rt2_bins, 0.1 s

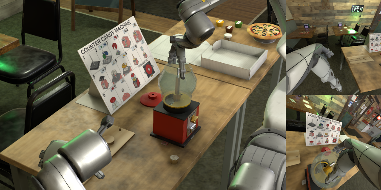R 546 -233 293, 8 8 -99, 71 -71 0, 96, tips 9 -5 134, 25 106 136, 7 108 136, -11 105 132. L 443 450 392, 8 -54 -84, -99 -14 0, 104, tips 9 10 133, 25 -112 135, 6 -113 135, -11 -113 131. Base. Camera -109 1046 1092, 45 -71 -54, -85 -53 0

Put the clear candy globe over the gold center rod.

0 128 128 125 128 128 128 54 128 127 128 128 128 128 128 128 128 128 128 128 128 128 128 128 128 128 0 128 128 128 128 128 128 128 128 128 128 128 128 128 128 128
